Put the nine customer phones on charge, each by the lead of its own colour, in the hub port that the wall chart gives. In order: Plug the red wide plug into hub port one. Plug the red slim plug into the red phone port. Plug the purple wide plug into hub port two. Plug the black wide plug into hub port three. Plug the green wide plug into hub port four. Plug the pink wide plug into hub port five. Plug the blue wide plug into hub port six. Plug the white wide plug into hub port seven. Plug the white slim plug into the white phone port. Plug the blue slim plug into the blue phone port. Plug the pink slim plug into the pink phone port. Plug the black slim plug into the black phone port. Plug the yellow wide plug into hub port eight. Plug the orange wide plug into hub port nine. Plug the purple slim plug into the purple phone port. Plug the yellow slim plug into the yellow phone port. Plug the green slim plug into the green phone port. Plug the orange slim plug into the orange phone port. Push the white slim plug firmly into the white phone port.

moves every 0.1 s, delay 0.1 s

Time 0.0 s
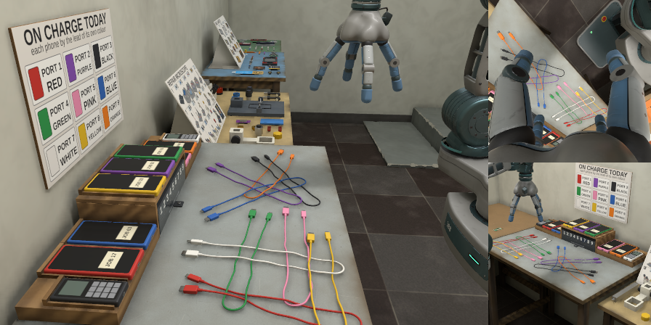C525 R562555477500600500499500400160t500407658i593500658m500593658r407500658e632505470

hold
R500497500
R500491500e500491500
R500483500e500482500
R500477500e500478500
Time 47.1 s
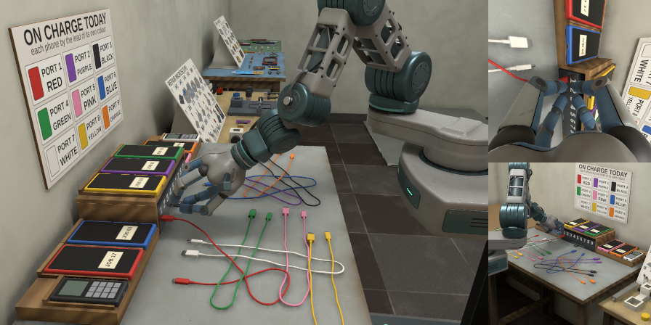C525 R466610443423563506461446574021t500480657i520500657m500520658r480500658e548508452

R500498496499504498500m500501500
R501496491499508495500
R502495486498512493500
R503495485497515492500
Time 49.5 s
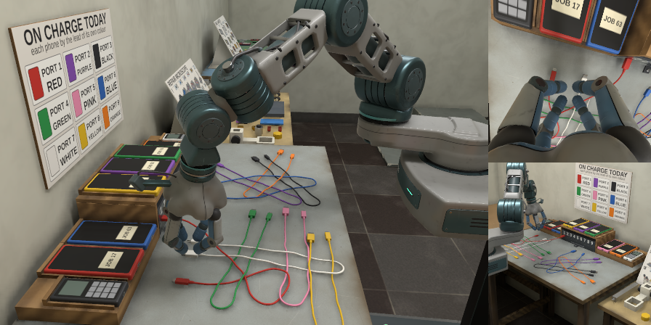C525 R474612407486598515561496579021t500480657i520500657m500520658r480500658e535514432

R504510486490515501500
R502510486491514502500
R499508490494510501500e494488490
R500504495496506501500e493473478
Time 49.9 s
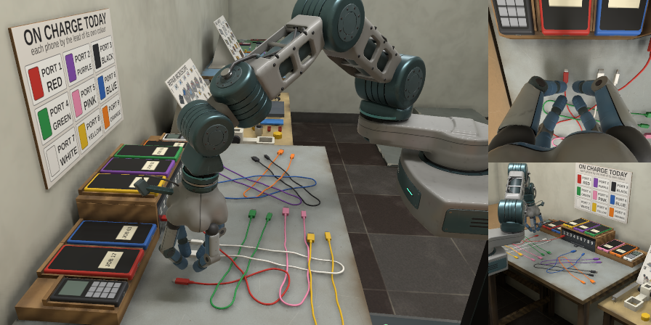C525 R475617401486599506577507564021t500480657i520500657m500520658r480500658e534517434

R503503494497504501500e498474476
R504502496498504501500e501484479
R503502499499503500500e501492486
R501501500e501497493
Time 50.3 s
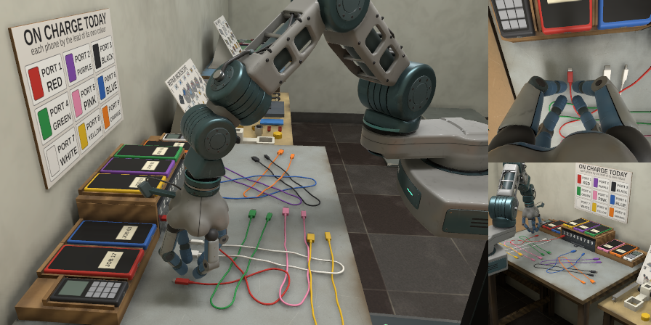C525 R476618398486599502581510558021t500480657i520500657m500520658r480500658e533507425

hold
hold
R499501501
R496507502500499500500
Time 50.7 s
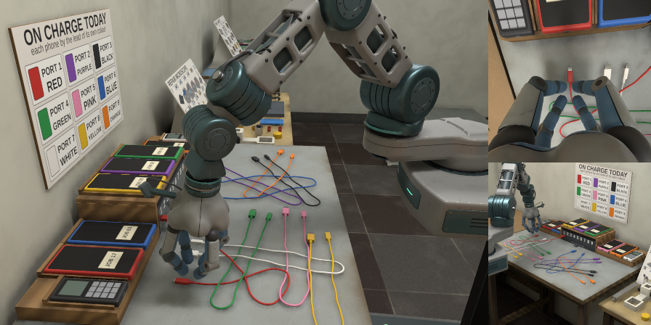C525 R476618398486599502581510558021t500480657i520500657m500520658r480500658e533507423

R493512503500497500500
R493512503
R496509502
R499507501500499500500
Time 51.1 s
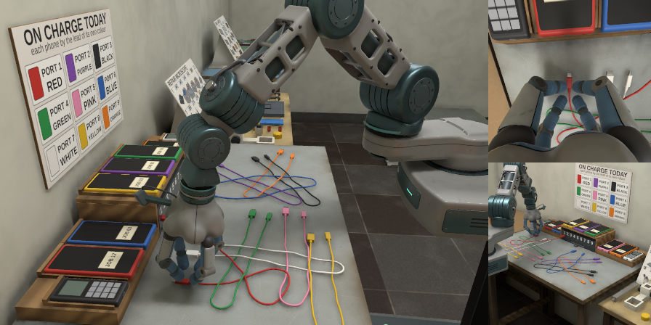C525 R474623399486599502579510560021t500480657i520500657m500520658r480500658e530510423

R499506500
R499506500
R500505500
hold
